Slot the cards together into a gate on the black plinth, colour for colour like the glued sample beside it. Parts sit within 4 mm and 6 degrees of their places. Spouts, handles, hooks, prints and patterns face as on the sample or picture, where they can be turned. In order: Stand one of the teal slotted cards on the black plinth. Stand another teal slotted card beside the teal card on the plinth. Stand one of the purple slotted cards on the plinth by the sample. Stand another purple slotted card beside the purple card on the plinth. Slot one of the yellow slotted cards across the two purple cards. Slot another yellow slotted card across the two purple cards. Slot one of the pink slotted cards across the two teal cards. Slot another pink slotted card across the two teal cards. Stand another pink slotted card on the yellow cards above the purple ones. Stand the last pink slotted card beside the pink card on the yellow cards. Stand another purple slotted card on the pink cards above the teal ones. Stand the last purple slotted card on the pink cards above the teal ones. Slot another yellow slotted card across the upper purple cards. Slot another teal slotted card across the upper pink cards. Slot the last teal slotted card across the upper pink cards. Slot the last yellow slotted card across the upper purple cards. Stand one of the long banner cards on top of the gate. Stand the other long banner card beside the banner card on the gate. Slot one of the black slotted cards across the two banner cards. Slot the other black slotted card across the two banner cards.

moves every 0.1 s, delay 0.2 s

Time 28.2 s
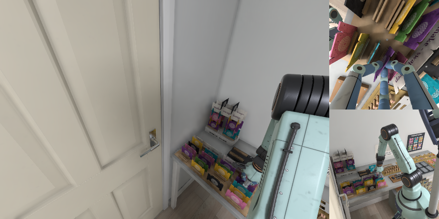C533 R603671345499600509575495566004t500489647i509505647m493504647e570533311

R501465504t500507497i493496496m509495495
R505462512499500501500t500518491i482489486m521488485
R509466522t500526485i473484475m531483474
R514480533499500501500t500526483i471483472m532482471
R517493543
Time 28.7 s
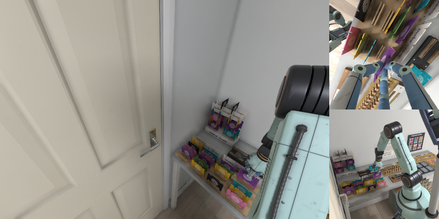C533 R605655348498600508575496566000t500490646i506503646m495503647e565527304

R519503548499500501500i471483473
R520508550
R520510551500500501500
R521510551
R521511550
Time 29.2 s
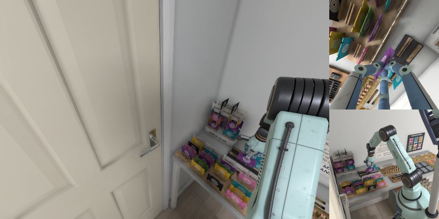C533 R615653372497600506575499567000t500491646i505503646m495503646e571536314

R519512549500500501500
R517513544
R515513534
R509515522
R504516510
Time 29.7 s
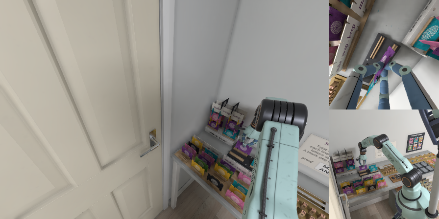C533 R625659398495600504575501566000t500491646i505503646m495503646e581558330

R501512503
R500507501
R500504500
hold
hold
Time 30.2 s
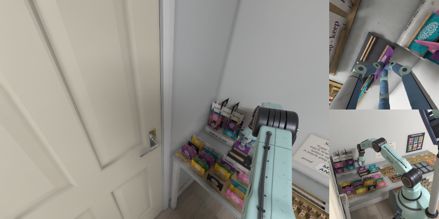C533 R627666402495600505575500567000t500491646i505503646m495503646e584568334

hold
R500501500501500499500
R501502499502499498500
R502503498502499498500
R502503499
R500504500501500499500
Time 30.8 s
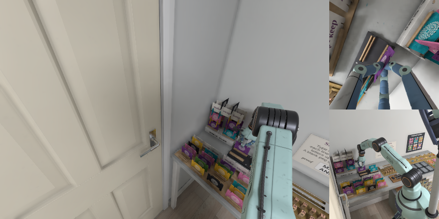C533 R627666402497600507574498567000t500491646i505503646m495503646e583567334

R499505500502500498500
R499505499502500498500
R499506497502500498500
R501500500500500500500
hold
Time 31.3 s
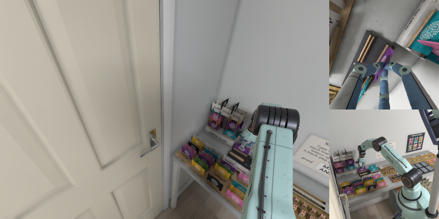C533 R627668402500599511574493567000t500491646i505503646m496503646e582564333

R502500500
hold
hold
hold
R501500500
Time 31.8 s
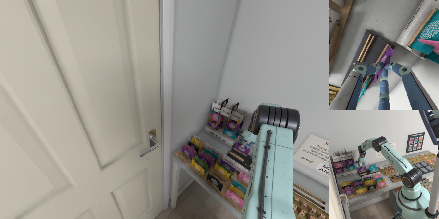C533 R627668402500599510574493567000t500491646i505503646m495503646e582565333

R501498499499500502500
R501496499499500504500
hold
R500502500
R499504500501500499500
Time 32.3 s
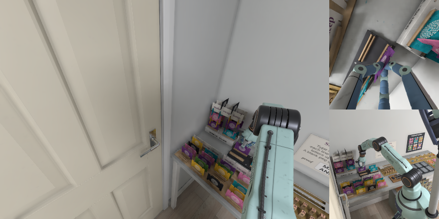C533 R628667401497600509574496567000t500491646i505503646m495503646e584566333

R499504499502500498500
R499505497502500498500
R499506497502500498500
R501500500500500500500
hold
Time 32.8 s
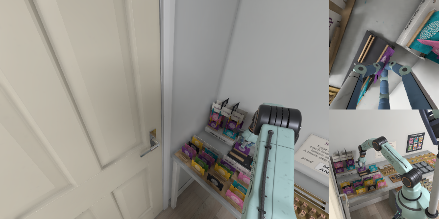C533 R627668402498599512574493567000t500492646i506503646m496503646e583564333

hold
R500500500
hold
hold
hold
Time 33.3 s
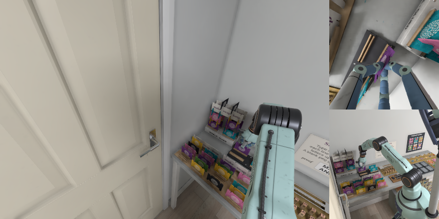C533 R628668401498599512574493567000t500491646i505503646m495503646e583564333

R501498500499500501500
R500496501498501502500
R500498501498501502500
R500502501
R500504500500500499500
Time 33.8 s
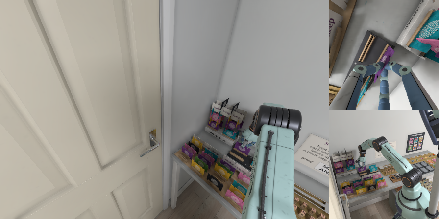C533 R628667402497599510575496566000t500491646i505503646m495503646e583565333

R499503499502500498500
R498503498502500498500
R498504499502500497500
R499503500
R500501500
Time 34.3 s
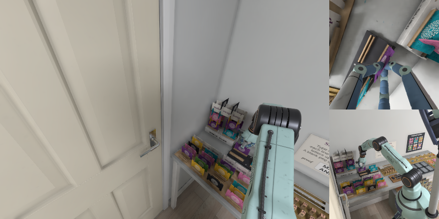C533 R627669401499599512575493566000t500491646i505503646m495503646e583565333

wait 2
Rt500522486i474485477m528483475
R500499500t500510494i487492491m514492490
R500498500t500499500i501500500m499500500
R500498500t500498500i502501500m498501500
R500497500t500496500i503502500m497502500
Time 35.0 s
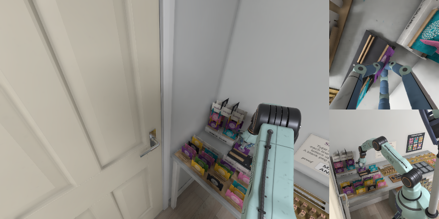C533 R627669401500599512574492566000t500490646i506503646m495503646e582564333

R500494500t500488500i511506500m488507500
R500487500t500484500i512507500m487507500
R498481500t500491500
R488483499t500498500
R476489498t500502500
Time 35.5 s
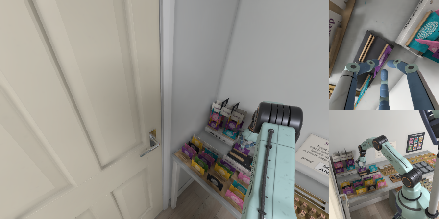C533 R627665401500599512575492566025t500476646i516510646m484510647e582562332

R463493498501500501500
R455495498
R450497497500500502500
R448498496500499502500
R448498496500499502500
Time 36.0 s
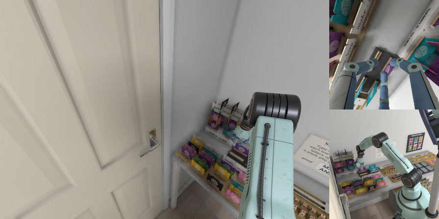C533 R609659400499599514575491566030t500476646i520512646m480512647e572552329

R448498497500500502500
R449499497501500502500
R448500497501500502500
R449500497500500502500
R448500497500500503500
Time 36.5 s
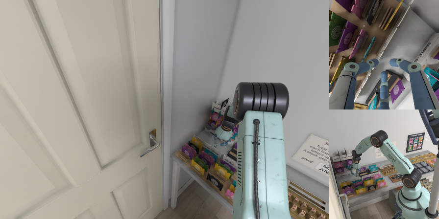C533 R581659399496599515574493566030t500476646i520512646m480512647e558543327

R448500497
R448501497501500502500
R449502497
R454502497500499502500
R461505497
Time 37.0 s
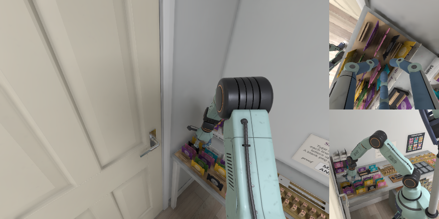C533 R552659397493599516575494566030t500476646i520512646m480512647e545539324

R472508498500500501500
R485509499
R496509500
R500506501
hold
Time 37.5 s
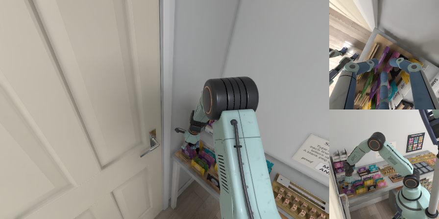C533 R536663396492598516575495566030t500476646i520512646m480512647e537539324

hold
hold
R500505500t500505500i496498500m504497500
R500511500500500501500
R500514500t500505500i496498500m505497500
R500514500t500505500i496497500m505497500
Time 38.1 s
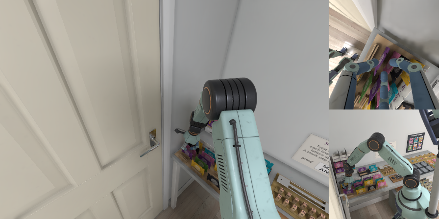C533 R536665396492598516575496567026t500479647i518511647m482510647e537541326

R500511500t500505500i496497500m505497500
R500508500t500505500i496497500m505497500
Rt500505500i496498500m505497500
Rt500505500i496498500m505497500
Rt500505500i495498500m505497500
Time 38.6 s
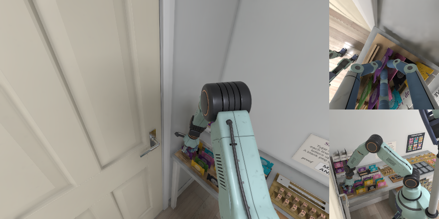C533 R536671396491598516575496567011t500487647i513507647m489506647e537544329

R500499500t500501500i495497500m501499499
R500496500t500499500i495497500
R500490500i495496499
R501478500t500512494i489493492m513492492
R504469499t500522488i479487482m525486483
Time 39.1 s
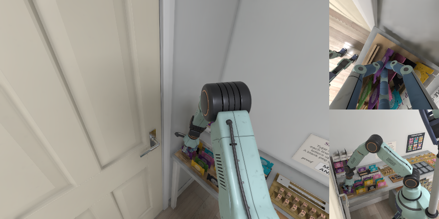C533 R536670396491598516575496567004t500489647i508505647m492505647e537544328

R513465499t500528482i472483473m532482473
R523467499t500526483
R536475499
R545483498499500501500
R550491498
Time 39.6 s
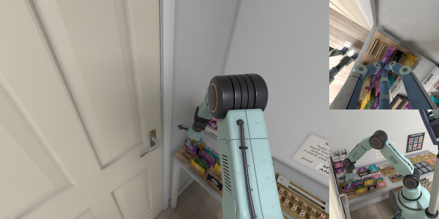C533 R542655396491598516575496567000t500492646i505504646m495504645e540536321

R551499498
R552504498499500500500
R552506498
R551508498
R551509497500500500500
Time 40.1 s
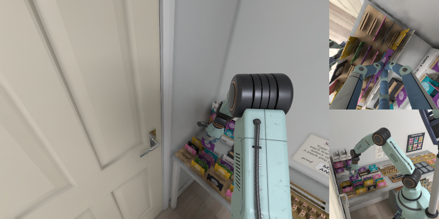C533 R569651395489598515575498567000t500492646i505504646m495504645e552536320

R551510498
R551511498499500500500
R550512498
R548511498500500500500
R542512498
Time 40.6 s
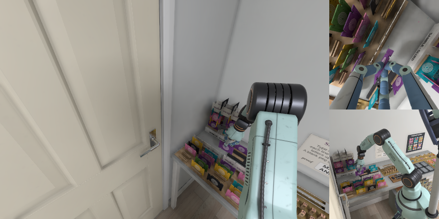C533 R600656393488598514574500567000t500492646i505504646m495504645e570546325

R532512499
R519514500
R507514500
R501511500
R499507500
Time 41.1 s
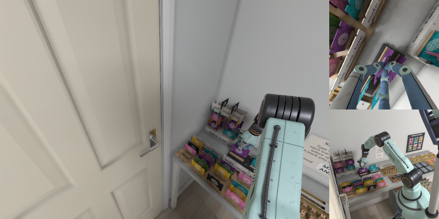C533 R616662393488598514574500567000t500492646i505504646m495504645e579553327

hold
hold
R500500500
hold
R500500500500500501500
R501501500501501503500
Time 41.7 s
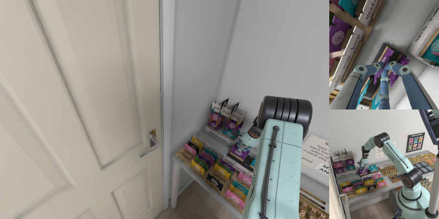C533 R617666392488598514574500567000t500492646i505504646m495504645e580554328

R502503501502502504500
R501504501501501503500
R500505500
R499505500501500500500
R499505499502500498500
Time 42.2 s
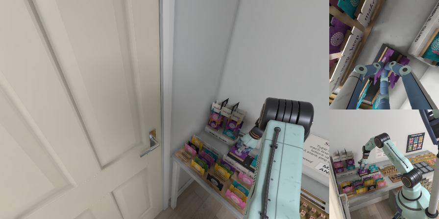C533 R617667393484597515575502566000t500492646i505504646m495504645e581556328

R499505498503500497500
R498504498503500497500
hold
R500501500
hold
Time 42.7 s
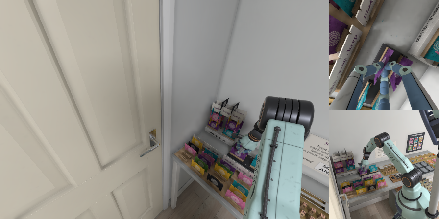C533 R617669392487597519575497566000t500492646i505504646m495504645e581555328

hold
Rt500519488i478487482m523486482
R500500500t500507497i492495495m509495495
Rt500499500i501500500m499500500
R500499501t500497500i502501500m498501500
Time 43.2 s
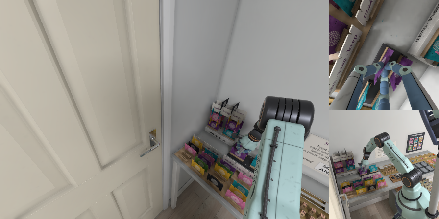C533 R617669392487597519575497566000t500491646i505504646m495504646e581555327

R500497501t500496499i504502499m496502499
R500494500t500497499
R500487500i502501500m498501500
R498481500i503501501m497501501
R492482503
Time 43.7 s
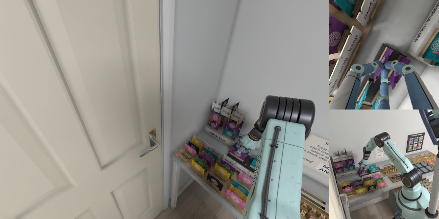C533 R617667392487597519575497566007t500486646i509506645m491506645e580554327

R483488506i502501501
R472492511499500500500m498501501
R462495515498501500500
R457496518i501500500
R454498518499501500500
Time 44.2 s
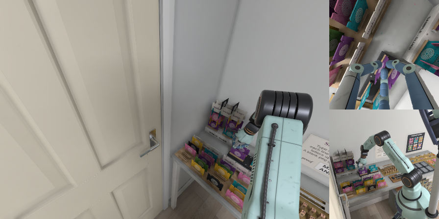C533 R607660396488598518576497565011t500486646i512507646m488507646e575549326

R453499518498502500500
R453499519
R453499519499501501500
R453500519499501501500
R456502517499501500500
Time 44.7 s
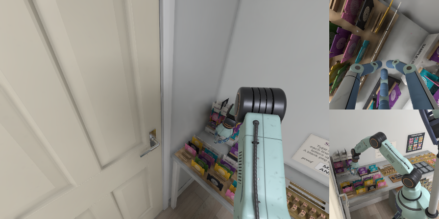C533 R582659406489598516577499564012t500486646i512507646m488507647e561548330

R459503516499501500500
R467505513
R476508509
R487510505
R497510502
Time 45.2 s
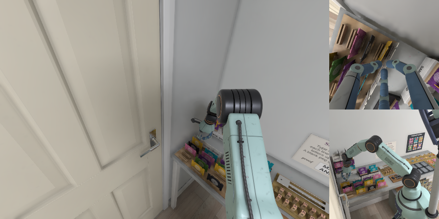C533 R559661415489598514578500562012t500486646i512507646m488507647e550552335

R500506500500500500500
hold
R500500500
hold
Rt500498501i501501500m498501500
R500503500501500502500
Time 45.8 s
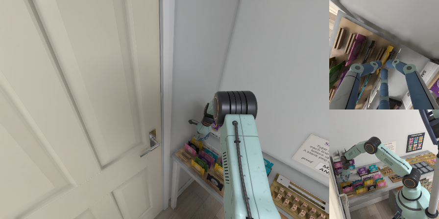C533 R558664415489598514578500562012t500486646i512507646m488507647e549554336

R499506500503500503500i501501500
R500507500503500502500
R500507500
R500506500
R500504500
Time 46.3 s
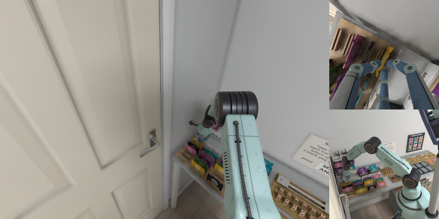C533 R558667416486598517578500562016t500484647i513508646m486508647e550554336

R499502500
R499502499
R498503498
R498503498500500501500
R498504499
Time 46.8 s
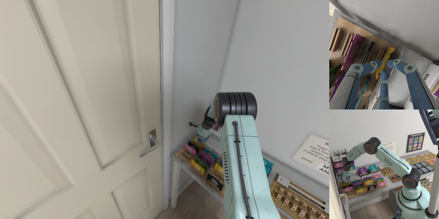C533 R557669415486597517578500562016t500484647i513508646m486508647e550555337

R499505499500500500500
R499505499
hold
R500502500
hold
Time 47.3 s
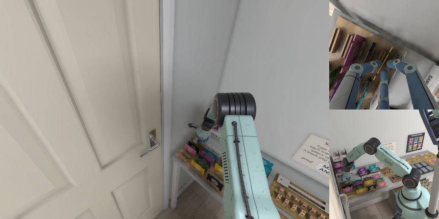C533 R557671415485597517578501562016t500484647i513508646m486508647e550556337

hold
hold
hold
hold
hold
